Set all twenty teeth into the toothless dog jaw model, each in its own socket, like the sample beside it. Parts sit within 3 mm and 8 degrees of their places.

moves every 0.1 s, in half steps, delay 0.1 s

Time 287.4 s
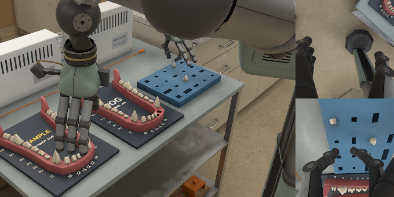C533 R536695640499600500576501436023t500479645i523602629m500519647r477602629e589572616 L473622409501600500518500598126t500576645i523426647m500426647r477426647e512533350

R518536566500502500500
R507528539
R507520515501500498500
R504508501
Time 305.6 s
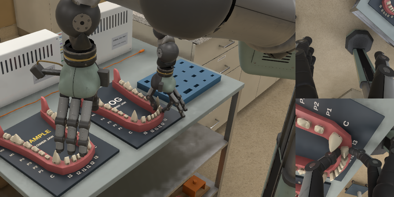C533 R520707554494600499597505475015t500483645i523594636m500516647r477593636e560593607 L473623409501600500518500598126t500576645i523426647m500426647r477426647e512533350

R503496499t500501500m500499500
Rt500499500m500501500r500499500
R500498500r500502498
R500496500t500499500m500501500r500501499
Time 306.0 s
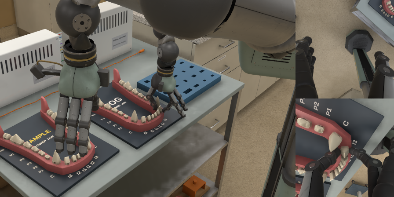C533 R521706554494600499597505475017t500482645i523594636m500517647r477593637e560593607 L473623409501600500518500598126t500576645i523426647m500426647r477426647e512533350

R501492498t500499500m500501500r500501499
R503484499t500497500m500503500r500503498
R502474501t500496500i500504497m500503500r500505496
R496454505500502500500i500506495r500507495
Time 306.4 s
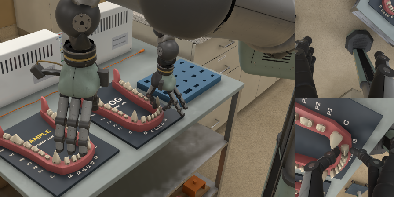C533 R520704554494600499597505475021t500480645i523594636m500519647r477592638e561592608 L473623409501600500518500598126t500576645i523426647m500426647r477426647e512533350

R488436508500506500500t500500499i500507494m500500499
R473424515501512498500t500497500m500503500
R462422522501518498500t500494500i500503497m500506500r500504497e485462507
R453420527501522498500t500490500m500510500r500504497
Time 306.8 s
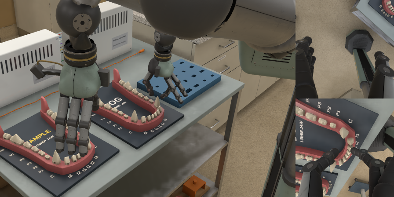C533 R516690556494600499595505469026t500478645i523601630m500521647r477596635e561587610 L473623409501600500518500598126t500576645i523426647m500426647r477426647e512533350

R450420530501524496500t500489500i500501499m500511500r500504496
R448418532501524496500t500488500m500512500r500504496
R448420532500524496500t500488500m500512500e469454497
R448420532500524496500t500488500m500511500r500502498e467436498
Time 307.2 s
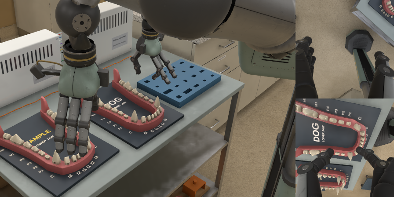C533 R505672563496600500588503453051t500466645i523602629m500534647r477598634e558579611 L473623409501600500518500598126t500576645i523426647m500426647r477426647e512533350

R446424531501524498500e464436493
R448438532501524498500e467444492
R450456530499524497500e467452490
R460478526499520497500e469466486 Le499500504
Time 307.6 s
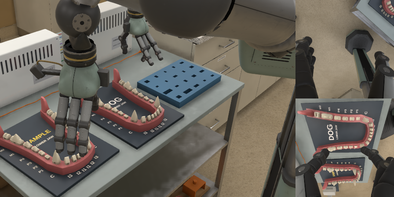C533 R494659569498600500579501439068t500457645i523602629m500542647r477596635e552566610 L473623409501600500518500598126t500576645i523426647m500426647r477426647e512533350

R470494519501514498500e471474487
R485508511503508499500e479488492
R492508505e487492495
hold
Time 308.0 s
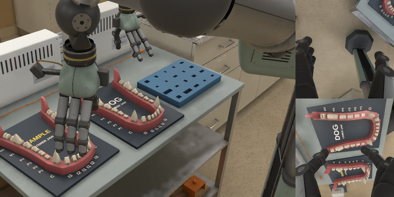C533 R487657574500600500572500430069t500456645i523602629m500543647r477596635e547560608 L473623409501600500518500598126t500576645i523426647m500426647r477426647e512532350

R502500501499500502500
hold
R503500499
hold
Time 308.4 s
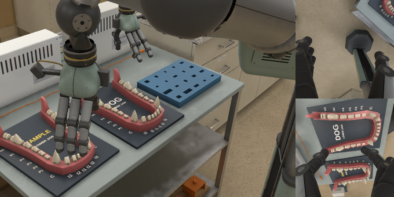C533 R487658574500600500572500430069t500456645i523602629m500543647r477596635e547560608 L473622409501600500518500598126t500576645i523426647m500426647r477426647e512533350

hold
hold
hold
hold
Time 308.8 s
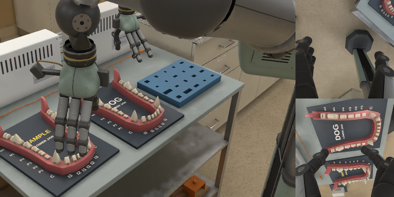C533 R487658574500600500572500430069t500456645i523602629m500543647r477596635e546560608 L473623409501600500518500598126t500576645i523426647m500426647r477426647e512533350

hold
hold
hold
hold
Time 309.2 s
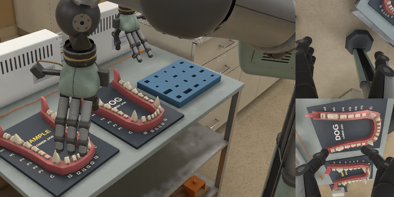C533 R487658574500600500572500430069t500456645i523602629m500543647r477596635e546560608 L473623409501600500518500598126t500576645i523426647m500426647r477426647e512533350

done
